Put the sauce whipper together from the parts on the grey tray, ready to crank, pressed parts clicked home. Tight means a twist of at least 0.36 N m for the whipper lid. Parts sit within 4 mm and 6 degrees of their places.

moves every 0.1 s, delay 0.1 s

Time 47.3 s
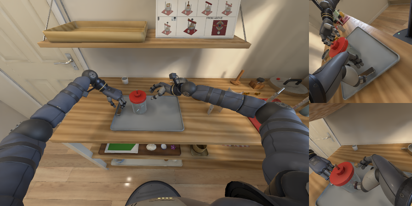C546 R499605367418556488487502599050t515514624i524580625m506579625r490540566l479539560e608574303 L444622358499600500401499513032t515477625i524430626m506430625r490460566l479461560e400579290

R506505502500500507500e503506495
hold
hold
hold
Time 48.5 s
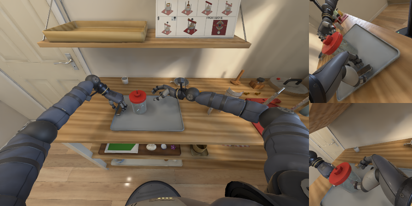C546 R502607368412546487486500599050t515514624i524580625m506579625r490540566l479539560e610576300 L443631358499600500401500514032t515477625i524430626m506430625r490460566l479461560e402583290

hold
hold
Lt500494500i500506500m500505500
hold
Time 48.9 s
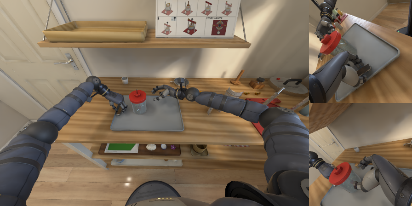C546 R502607368412546487486500599050t515514624i524580625m506579625r490540566l479539560e610576300 L443631358499600500401499514032t515477625i524430626m506430625r490460566l479461560e402583290

Lt500493500i500506500m500505500
Lt500493500i500506500m500505500
Lt500492499i500506500m500505500
L501502500t500491499i500507500m500506500
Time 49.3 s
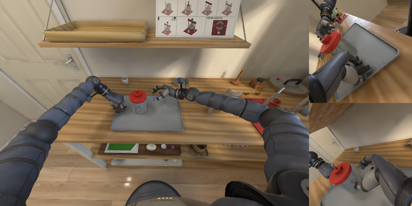C546 R502607368412546487486500599050t515514624i524580625m506579625r490540566l479539560e610576300 L443631359499600500401499514021t515473625i524438626m506437626r490460566l479461560e402583290

Lt500496499i499502500m500501500
Lt501489497i499504498m500503498r500500499l500500499
Lt501482495i498507497m500505497r500500497l501500497
Lt502478493i498509496m499508496
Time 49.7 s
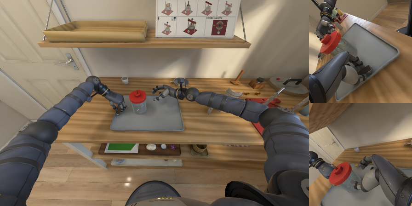C546 R502607368412546487486500599050t515514624i524580625m506579625r490540566l479539560e610576300 L443632359499600500401499514018t515472625i524440626m507439625r490460565l479461559e403583290

L501494500r500500497l501499497
L501483500500499500500t502480494i499509497r500500497
L502468501500497500500i499510497r500500497l500500498
L505457502500494500500r500500497l500500498
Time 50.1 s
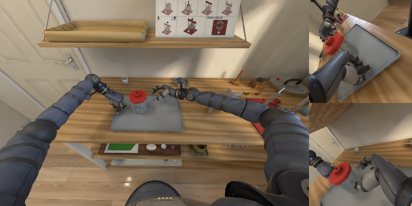C546 R502607367412545487486500599050t515514624i524580625m506579625r490540566l479539560e610576300 L444627358499600500401499512017t515471625i524439626m506439625r490460562l479460556e402582290

L508451503500491500500e492481501
L511449503500490500500r500499497l500499498e494479503
L517451505500490500500e500480506
L525455509500489500500e507481509
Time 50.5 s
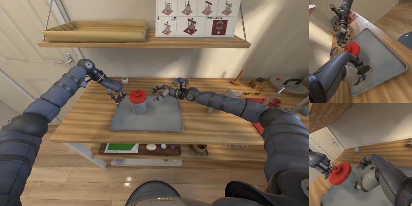C546 R502607368412546487486500599050t515514624i524580625m506579625r490540566l479539560e610576300 L448605360499600500400499499017t515471625i524439626m506439625r490459558l478459553e399574291

L532463512500489500500r500499498l500499498e514483513
L536472513500490500500e519486514
L536480512500491500500e520489513
L533485511500491499500t501481494r499498499e517490510
